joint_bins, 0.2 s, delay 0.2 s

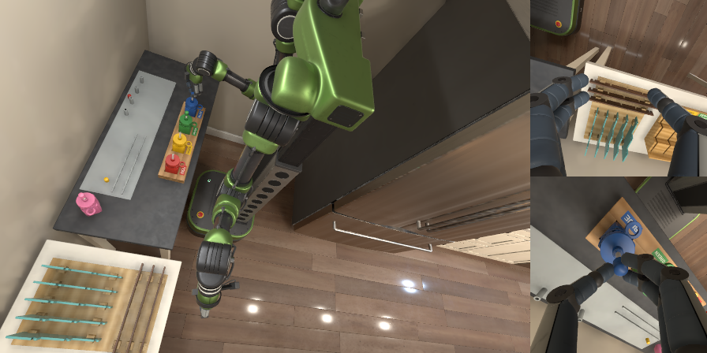R joints -8 -21 131 -25 -83 -137, 359 -221 1021, -5 4 -100, -79 61 6, 7, tips 0 -13 145, 12 11 147, -12 12 146. L joints 81 5 129 -14 -96 -165, 117 631 1151, 0 0 -100, -22 97 0, 70, tips 0 44 146, 12 -43 147, -12 -43 147. Torso joints 788. Base. Camera 213 655 2012, -24 -46 -85, -94 -13 33

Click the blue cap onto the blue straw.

128 127 125 128 132 130 0 128 133 124 128 124 126 128 125 126 128 128 128 128 128 128 142 128 128 128 128 128 128 128 128 128 128 128 128 128
